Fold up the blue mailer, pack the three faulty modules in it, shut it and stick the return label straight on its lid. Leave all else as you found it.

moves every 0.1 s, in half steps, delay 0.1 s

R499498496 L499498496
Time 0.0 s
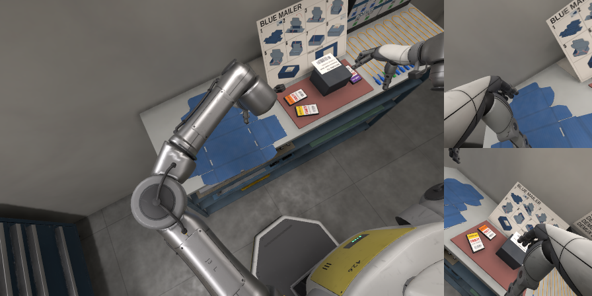C569 R619671378500600500443500582104t509490633i525612635m507613635r489613631e687579299 L504674355500600500557500418104t509510633i525388635m506387635r489387631e463618265

R499494496 L499494496
R499486496e501492506 L500486498e503490503
R499474496e502480508 L500474498e503478503
R501462496e502468508 L501462496e501466504
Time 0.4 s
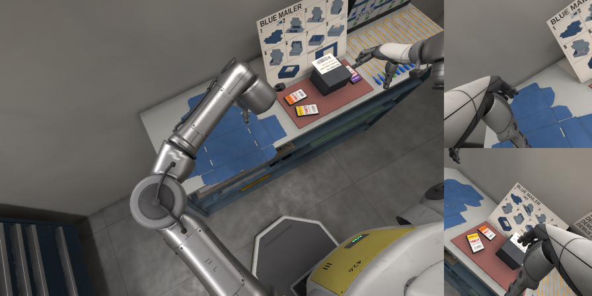C569 R619669378500600500443500582104t509490633i525612635m507613635r489613631e687578299 L504672355500600500557500418104t509510633i525388635m506387635r489387631e463617265

R501452496e499460504 L501452496e500460502
R499442496e496454501 L499444496e502454501
R499448496e499458502 L499450496e502458501
R501456496e501462506 L499456496e503460503
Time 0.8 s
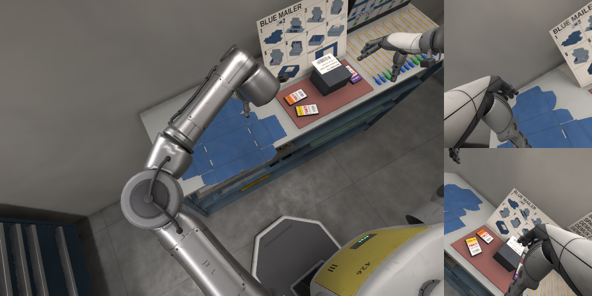C569 R619659378500600500443500582104t509490633i525612635m507613635r489613631e686569298 L504661355500600500557500418104t509510633i525388635m506387635r489387631e463607265

R501460498e502466508 L499460496e501462504
R500458498e500464508 L500456498e502462501
R499456496e499464506 L500456498e502462501
R499458496e501466506 L499460496e501464504
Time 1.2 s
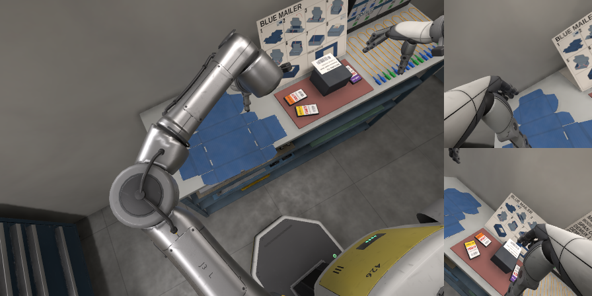C569 R619650378500600500443500582104t509490633i525612635m507613635r489613631e686560298 L504652355500600500557500418104t509510633i525388635m506387635r489387631e463598265

R499460496e502468508 L499462494e501466504
R501462496e502468508 L499462496e501466504
R501460496e502466508 L500460498e503464503
R499458496e502464508 L501458498e503462503
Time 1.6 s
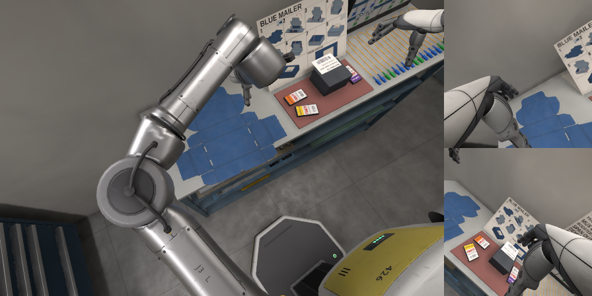C569 R619642378500600500443500582104t509490633i525612635m507613635r489613631e686551298 L504644355500600500557500418104t509510633i525388635m506387635r489387631e463590265

R499458496e502464508 L501458496e500462502
R499458496e502464508 L499458496e500462502
R499458496e502464508 L499458496e500462502
R501462496e504468509 L499462496e501466504
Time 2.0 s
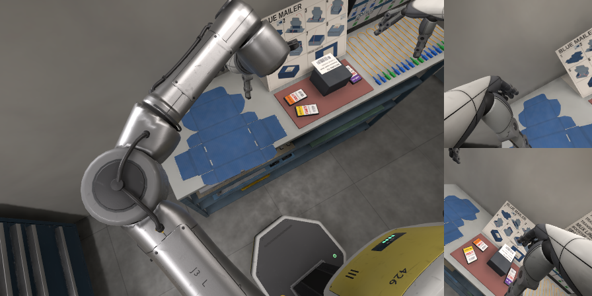C569 R619633378500600500443500582104t509490633i525612635m507613635r489613631e686542298 L504635355500600500557500418104t509510633i525388635m506387635r489387631e463581265

R501472496e507476513 L499472496e501472504
R499484496e505490511 L499486496
Re502500510
R499498496
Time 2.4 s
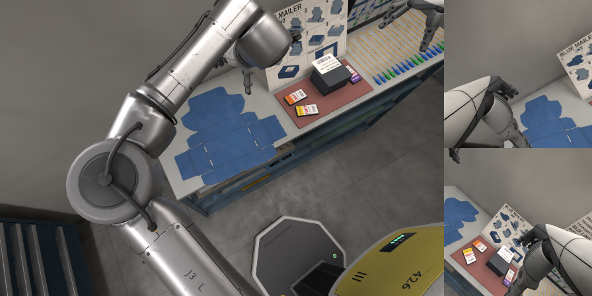C569 R619628378500600500443500582104t509490633i525612635m507613635r489613631e687536299 L504631354500600500557500418104t509510633i525388635m506387635r489387631e463574265

hold
hold
hold
L501496496 B500504499
B501513496
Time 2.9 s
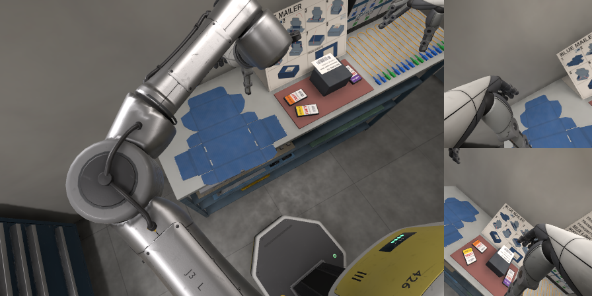C569 R619628378500600500443500582104t509490633i525612635m507613635r489613631e687536299 L504631355500600500557500418104t509510633i525388635m506387635r489387631e463574265

B503526492
B505538489
B506548486
B507556484
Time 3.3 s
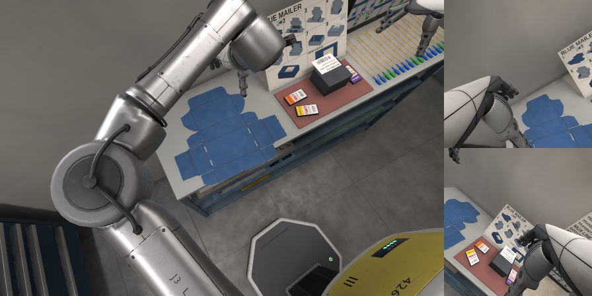C569 R615629373499600499444500583104t509490633i525612635m507613635r489613631e680536292 L499630352499600500556500417104t509510633i525388635m506387635r489387631e455574263

B507561482
B508563481
B508561481
B507558483
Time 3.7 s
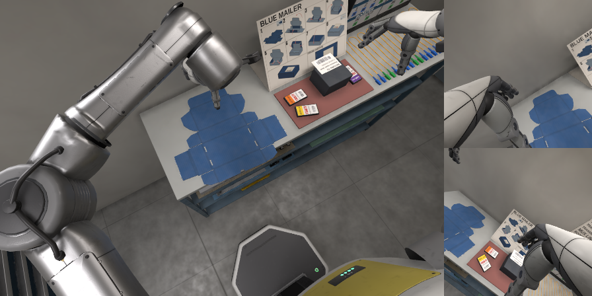C569 R598628359500600500449500586104t509490633i525612635m507613635r489613631e661536275 L482631344500600500551500414104t509510633i525388635m506387635r489387631e435574258

B506552485
B505543487
B504533490
B502521494
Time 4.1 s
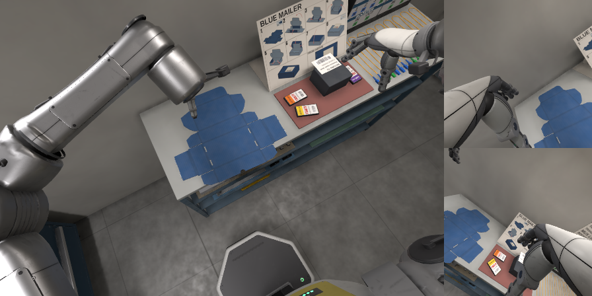C569 R585628348500600500453500588104t509490633i525612635m507613635r489613631e644536261 L468631338500600500547500412104t509510633i525388635m506387635r489387631e417574255

hold
hold
B500500500
Rt501505501i500504499m500501500
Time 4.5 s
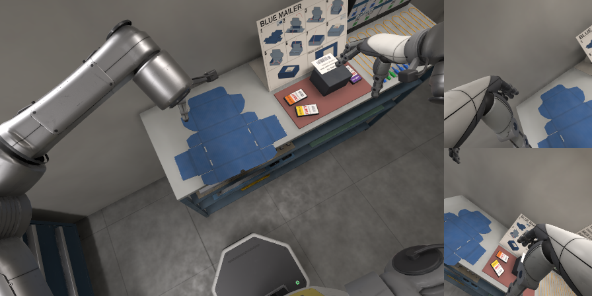C569 R582628345500600500454500589104t509490633i525612635m507613635r489613631e639536258 L465630337500600500546500411104t509510633i525388635m506387635r489387631e413574254

Rt504527505i501516493m500510499r500504499
Rt511565500i503531482m499525495r498513496
Rt517594480i504537473m499538487r495532484
Rt517587466m498540478r494532482
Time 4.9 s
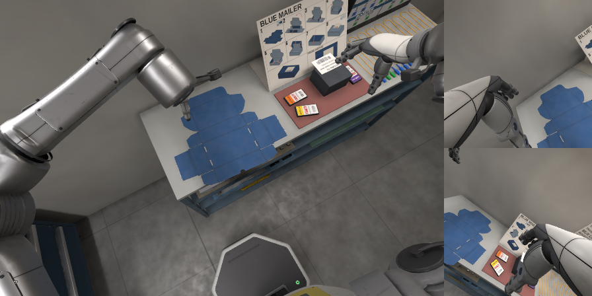C569 R582628345500600500454500589094t512516638i526627628m506624634r488618630e639536258 L465630337500600500546500411104t509510633i525388635m506387635r489387631e413574254

Ri501513488m499523485r494529479
Rt505522482i500506494m499511490
Rt502509491i500504495m500506494
Ri500503496r500502497
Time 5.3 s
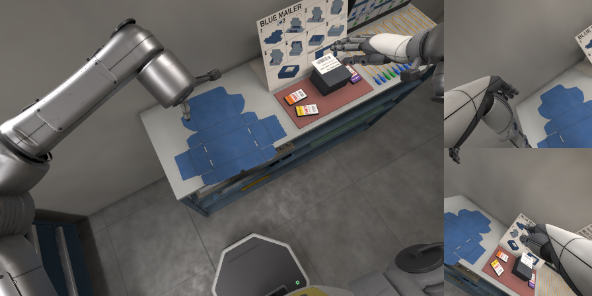C569 R583628346500600500454500589040t529600606i528652608m505661615r481655607e639536258 L465630337500600500546500411104t509510633i525388635m506387635r489387631e413574254

Rr500500499
R500502500i501504495
R504510509502496500500e517528520
R509520518502492500500e527544528
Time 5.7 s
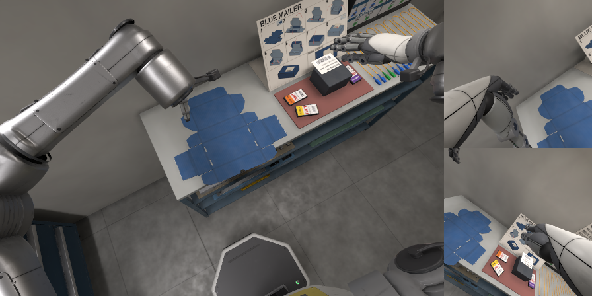C569 R582628346500600500454500589039t530604602i528653608m505666610r481656605e639536258 L465630337500600500546500411104t509510633i525388635m506387635r489387631e413574254

R512528526502492500500e533556535
R511540530501490498500i500502498e537572542
R509550535503488497500e539588548
R505562538503486497500i500502497e538602555
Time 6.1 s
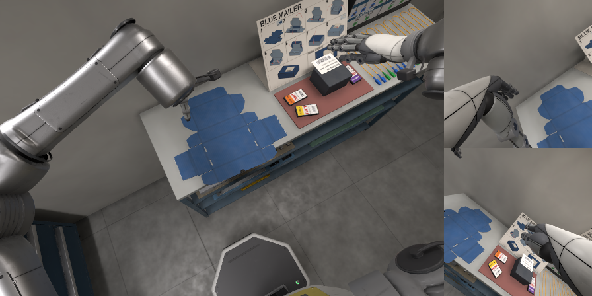C569 R585635352501600501448500586040t530604602i529654606m505666610r481656605e646547265 L465630337500600500546500411104t509510633i525388635m506387635r489387631e413574254

R503574538501482496500i500502497e535616557
R496588536499480496500i500500499
R488600534499480496500i500499501
R476608528499478494500
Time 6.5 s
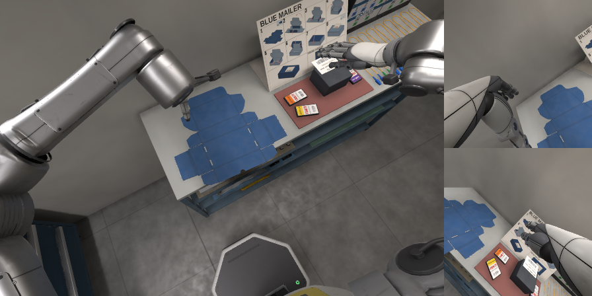C569 R585652361503600501438501578041t530604601i529656603m505666610r481656605e653570276 L465631337500600500546500411104t509510633i525388635m506387635r489387631e413574254

R466612521499476494500
R454614513497474495500e477642551 Le503504503
R445614503497474495500e464638548
R439608496497474495500e458626539
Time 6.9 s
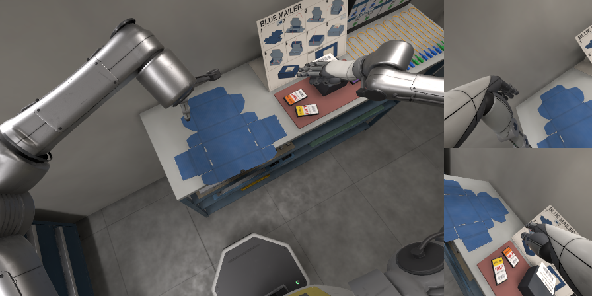C569 R579677366507600498425506566040t530604601i529655605m505666610r481656605e651599288 L465630337500600500546500411104t509510633i525388635m506387635r489387631e413574254

R436600489497474495500e451614535
R434590483495476495500e447606527
R438576480495478497500e448586523
R444562481498480499500e453568518
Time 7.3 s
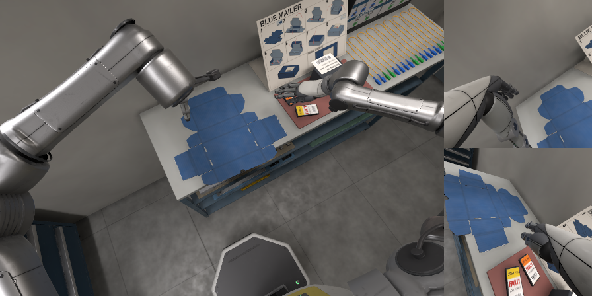C569 R565700365511599496414512549040t530604601i529655605m505666610r481656605e641624295 L465630337500600500546500411104t509510633i525388635m506387635r489387631e413574254

R454548482498484499500e460556512
R468532485498488499500e469540508
R479516489500492500500
R490504494
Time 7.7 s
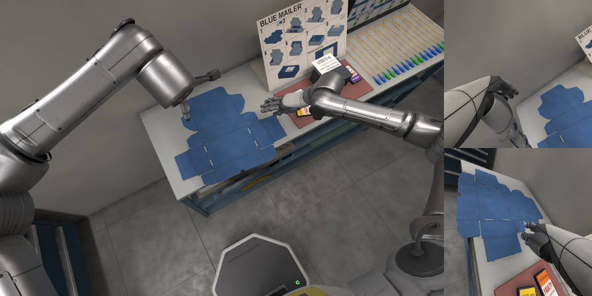C569 R555711362513599494408514538040t530604601i529655605m505666610r481656605e633636297 L465630337500600500546500411104t509510633i525388635m506387635r489387631e413574254

hold
hold
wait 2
R499496496
R501496494
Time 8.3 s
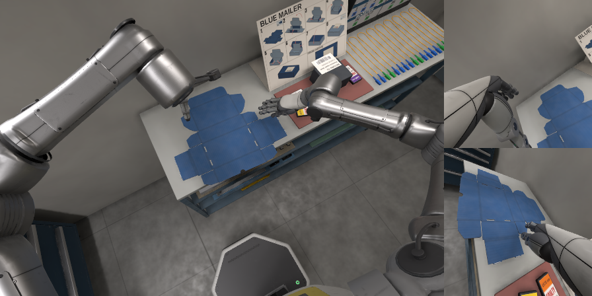C569 R554712361513599495408514536040t530604601i529655605m505666610r481656605e633636297 L465630337500600500546500411104t509510633i525388635m506387635r489387631e413574254

R501496494
R499496496
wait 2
Lt500498501i500498499
Lt503481504i501489496m500492499r500497499
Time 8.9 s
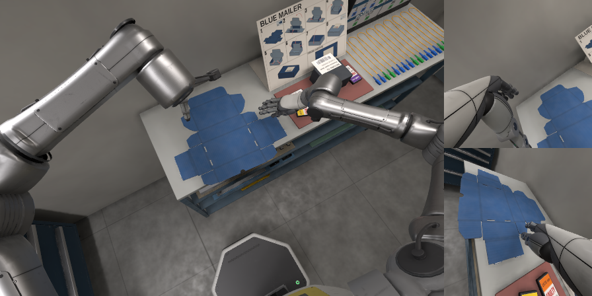C569 R554712361513599495408514536040t530604601i529655605m505666610r481656605e633636297 L465630337500600500546500411104t509510633i525388635m506387635r489387631e413574254

Lt509442502i502473486m499480496r498487496
Lt516410485i503467479m499463488r496478491
Lt518407466i503472478m498458478r494468482
Lt513438467i502483485m499470481r494471479
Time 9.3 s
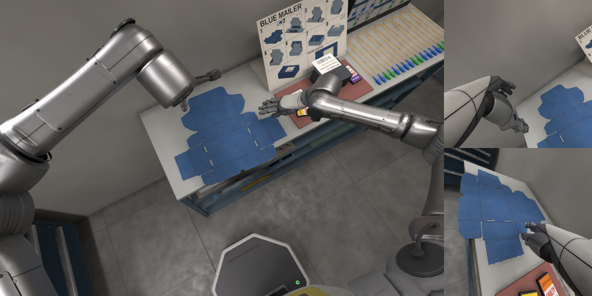C569 R554712361513599495408514536040t530604601i529655605m505666610r481656605e633636297 L465630337500600500546500411078t517460637i527364623m506367632r487375628e413574254

Lm499485488
Li501495494m500494494r498490491
Lt501495495i500496496r500496497
Li500497496r500498499
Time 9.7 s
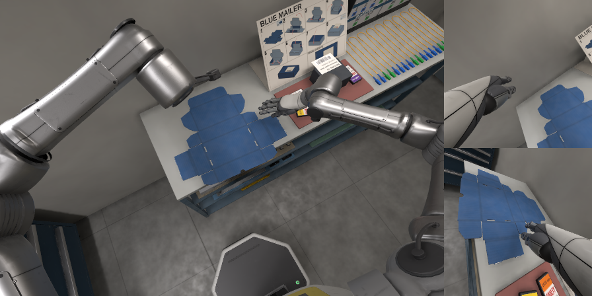C569 R554712361513599495408514536040t530604601i529655605m505666610r481656605e633636297 L465630337500600500546500411040t530398604i529349609m505336612r481345607e413574254

L501502496501498496500
L506508492500494492500i500498497e503504503
L512516491499490486500r500498498e503504503
L518522489499486478500e500506502
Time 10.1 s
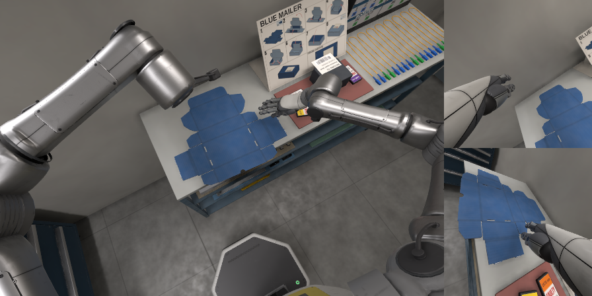C569 R554712361513599495408514536040t530604601i529655605m505666610r481656605e633636297 L466632337503600500548498412039t530395601i529346605m505334610r481343606e412575254

L523530484497480472500e498508500
L526534481496474466500e498508500
L530538480492466461500e499512502
L534540479491460455500e499514502
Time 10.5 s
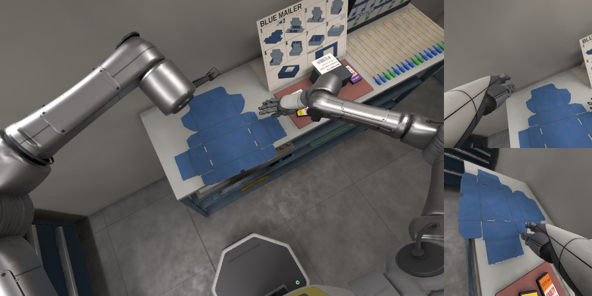C569 R554712361513599495408514536040t530604601i529655605m505666610r481656605e633636297 L472638334523597499559486420040t530395601i529345604m505334610r481343605e412575254

L536542477488452451500e496516501
L533542475485444448500e496516501
L531542476481438447500e496516501
L528542479476430444500e494520499
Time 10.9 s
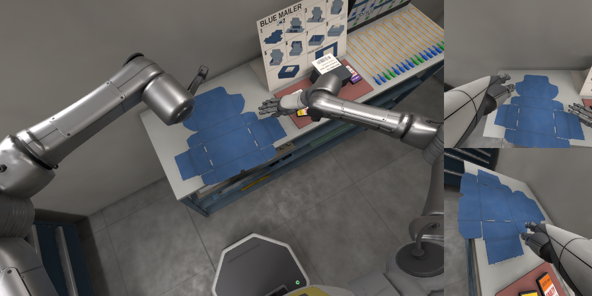C569 R554712361513599495408514536040t530604601i529655605m505666610r481656605e633636297 L481647330555583506573456447040t530395601i529345604m505334610r481343605e411577253

L522542480472420443500e494520499
L512544483468412444500e494520499
L504544485462406445500e493516498
L495546487458400446500e493518498
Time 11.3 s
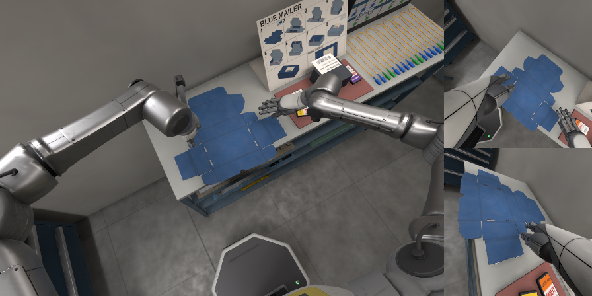C569 R554712361513599495408514536040t530604601i529655605m505666610r481656605e633636297 L487656328575559531561421502040t530395601i529345604m505334610r481343605e409580253

L485548489455394449500e491522496
L477552489451392452500e491522496
L468556487448388455500e491522496
L459560485446386458500e491524496
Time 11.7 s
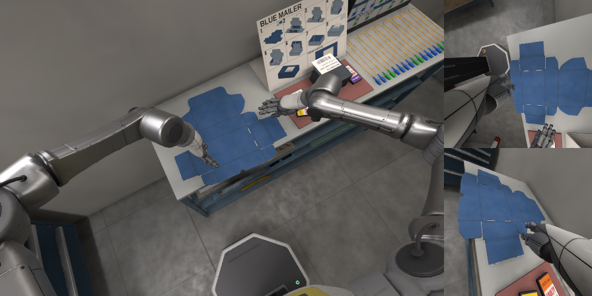C569 R554712361513599495408514536040t530604601i529655605m505666610r481656605e633636297 L484666328555550567502419558040t530395601i529345604m505334610r481343605e407583252

L455562484446386458500e488520493
L451562483447386459500
L446562480448388463500
L441560479451390467500
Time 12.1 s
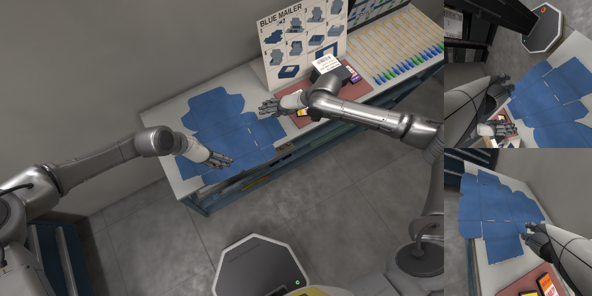C569 R554712361513599495408514536040t530604601i529655605m505666610r481656605e633636297 L473681325509570571427456552040t530395601i529345604m505334610r481343605e405586250

L439558480454392470500
L441556477458396471500
L443552477463402474500
L441548477468408477500
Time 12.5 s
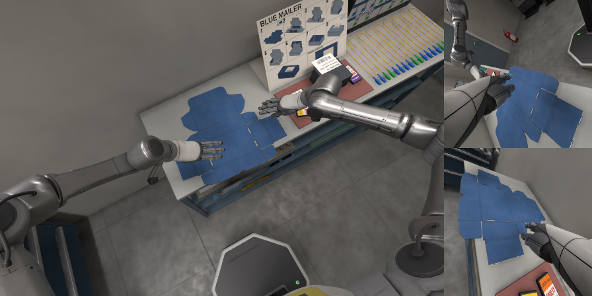C569 R554712361513599495408514536040t530604601i529655605m505666610r481656605e633636297 L459695320482591536402486488040t530395601i529345604m505334610r481343605e403589249

L441544479472416480500
L446538480478424485500
L450534481481432488500
L457528484485442489500
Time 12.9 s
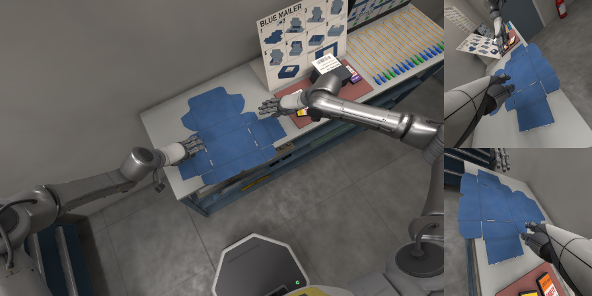C569 R554712361513599495408514536040t530604601i529655605m505666610r481656605e633636297 L447705315485599503427491432040t530395601i529345604m505334610r481343605e401591247

L464522486490452492500
L470518487492462494500e502502501
L477512489495474497500e505500505
L486506493496484499500
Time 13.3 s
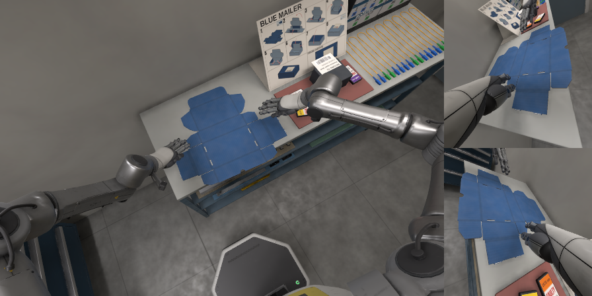C569 R554712361513599495408514536040t530604601i529655605m505666610r481656605e633636297 L439711312493599489457487411040t530395601i529345604m505334610r481343605e400592246

hold
L499498496
hold
hold
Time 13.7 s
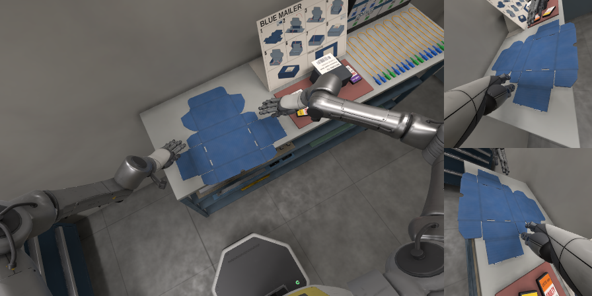C569 R554712361513599495408514536040t530604601i529655605m505666610r481656605e633636297 L437712311495599487463486408040t530395601i529345604m505334610r481343605e400592246

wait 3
L499496496
hold
L499498496
hold
hold
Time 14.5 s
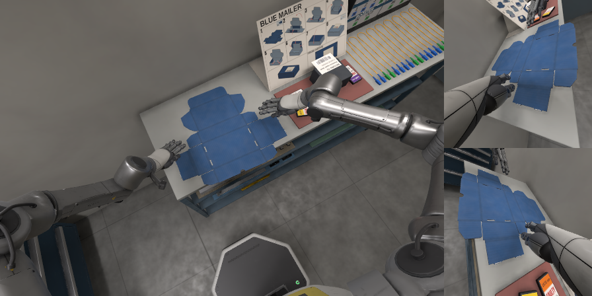C569 R554712361513599495408514536040t530604601i529655605m505666610r481656605e633636297 L437712311495599487463486408040t530395601i529345604m505334610r481343605e400592246

R502532493 L509532496
R505562488 L516562496
R503564489500502500500 L514564497
R500544492 L510544498
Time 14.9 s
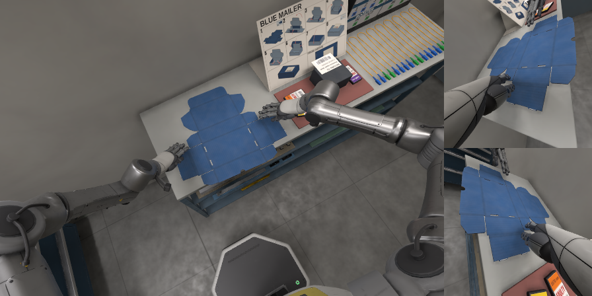C569 R555721360513599494408514537040t530604601i529655605m505666610r481656605e632640296 L439721311495599486463485408040t530395601i529345604m505334610r481343605e401598247

R496520484 L512524491
R490504478 L511506487
R478498477502498500500 L495500481
R459498477 L471500474
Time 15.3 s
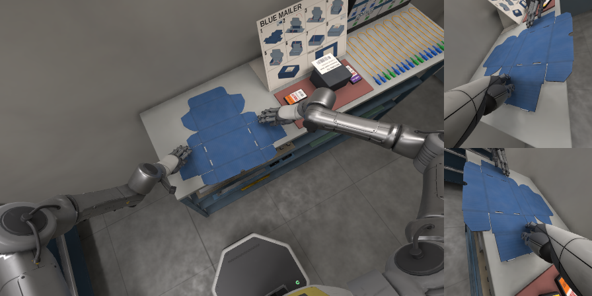C569 R554725357513599495408514537040t530604601i529655605m504666609r481656605e631644294 L441725309495599487463486408040t530395601i529345604m504333609r481343605e401605247

R442498475500496498500 L448500465500498500500m500502502
R429498472m501499500 L434500458500496498500m500502503
R424498469500496500500 L429500455500496498500
R424498469500496500500 L433500455498496500500
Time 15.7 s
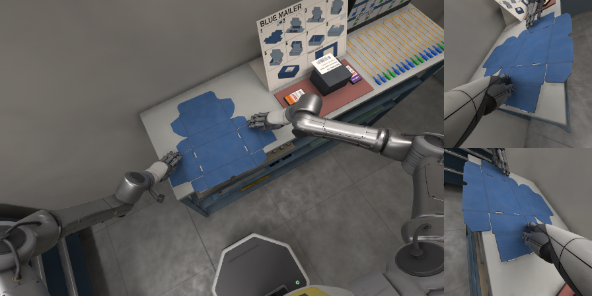C569 R541725352513599495408514536040t530604601i529655605m504666609r481656605e627648295 L430725302495599488465487407040t530395601i529345604m505333609r481343605e394605239

R428500468500496500500m501499501 L436498456498496500500m500502502
R428500468500496500500m501498502 L434500456498496500500m500502502
R427498470500496500500 L434500456
R427498470500496498500m502498502 L432500459500496500500
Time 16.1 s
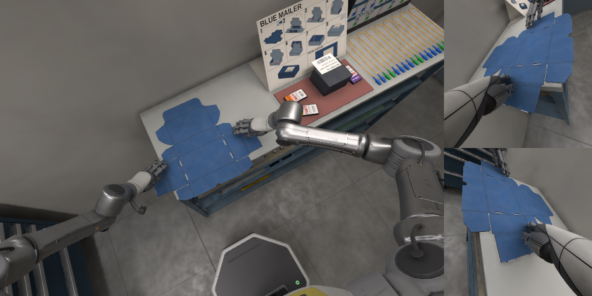C569 R525725346513599496407513533039t530604601i529655605m504665610r481656605e618655297 L416725293495599487467486407040t530395601i529345604m505334610r481343605e385605227

R431498471500496498500m502498502 L437500460500496500500
R438498474500496500500m502499502 L443500462498496500500
R456500480m501499502 L458498473m499501501
R472500486500498500500 L473498482
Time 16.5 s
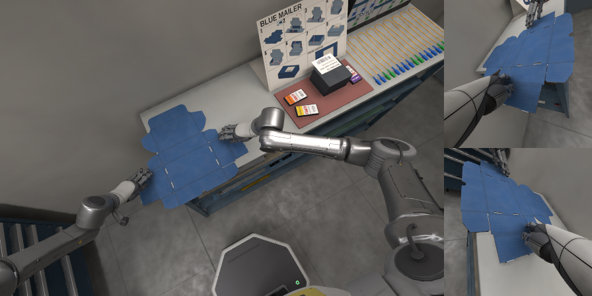C569 R510725340513599496406514531039t530604601i529655605m505664611r481656605e608660298 L402725285496599487470486406039t530395601i529345604m505335611r481343605e379606215

R486500493m501500500 L489498490m500500499
Rm501501499 Lm500499499
hold
hold
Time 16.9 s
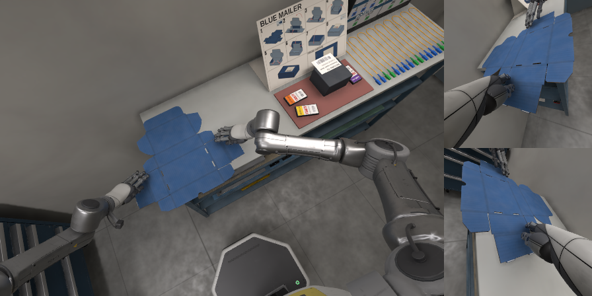C569 R507725339513599496406513531040t530604601i529655605m505665610r481656605e605661298 L400725283496599487470486406039t530395601i529345604m504335610r481343605e378606212

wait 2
L502498500
Rm500501500 L502498501
hold
Lm501499499
Rm500499501
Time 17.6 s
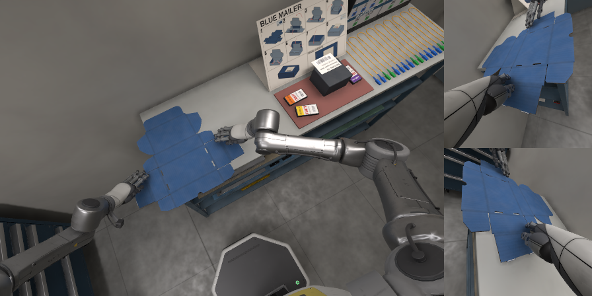C569 R508725339513599496406513530040t530604601i529655605m505666610r481656605e605661298 L400725284496599486470486406040t530395601i529345604m504335611r481343605e378606212

Rm500498502
R497486495 L494490501502500500500
R489464488500502500500m500500499 L477476508504502499500
R471460472500504502500m500501499 L467480525509508496500
R446480447501508504500 L470504544518514491500
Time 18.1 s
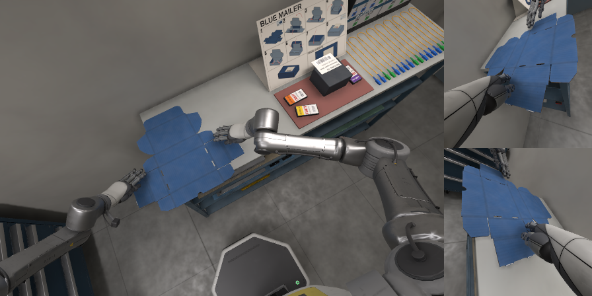C569 R506720338512599496406513532039t530604601i529655605m505665611r481656605e605661299 L397722286496599489469488406040t530395601i529345604m505334610r481343605e378605211

R430500433503510505500 L471528557524518490500
R425506428503510505500 L468534561528520489500
R427506429503508505500 L470536561528518487500
R429506429501510506500 L477540557526516489500
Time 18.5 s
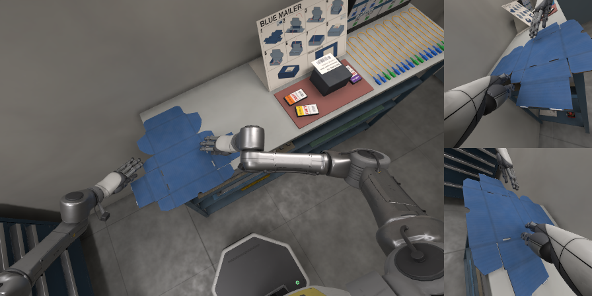C569 R490720324508600497408509538040t530604601i529655605m505666610r481656605e596669294 L390728299504600506455507411040t530395601i529345604m505334610r481343605e380623207

R431506428502510508500 L489546546519512493500
R431506428504510507500 L503552530510504498500
R429506429503510505500 L517546527
R429506429503508505500 L524534531
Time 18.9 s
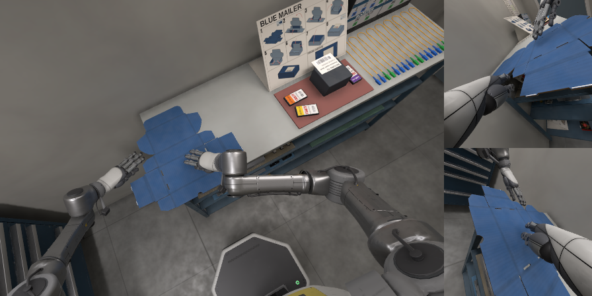C569 R474722309504600498411504546040t530604601i529655605m505666610r481656605e583679285 L388738309510598516450519415040t530395601i529345604m505334610r481343605e390643213

R435512438503508505500 L526524539
R445524452501506504500 L529520542
R464530470501504504500e466508477 L525512533
R486530485e487504489
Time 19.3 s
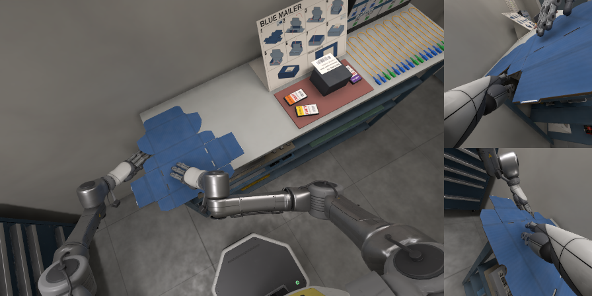C569 R460726297501600499414501551040t530604601i529655605m505666610r481656605e570686275 L393744317510598516450519415040t530395601i529345604m505334610r481343605e401651222

R501526496e498504492
R505526497m500501498
R505522497
Rm500498503
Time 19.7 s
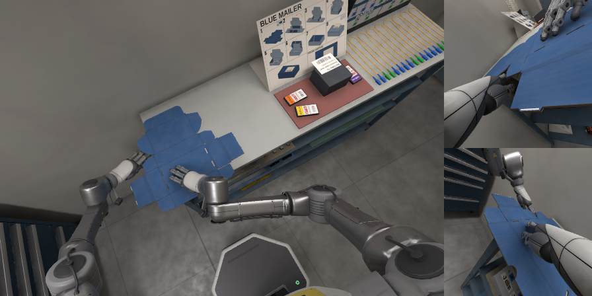C569 R459730296498600501414498551040t531606599i529656604m504670605r481657604e569687273 L394744318510598517450519415040t530395601i529345604m505334610r481343605e403652224

Rm501496505r500499502
R504512499m501495506
Rt499497504m501495506r500498503 L502498500
Ri500498502m501493508
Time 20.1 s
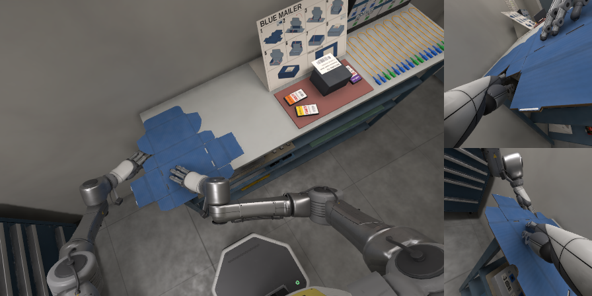C569 R459731296496600502414496551040t531607598i529656603m504670605r481658604e570687272 L394744318510598516450519415040t530395601i529345604m505334610r481343605e404653225

Rt499496504
Rm501492509r501498502 L503490503
Rt499495505 L507480511
Rt499497504 L507468511
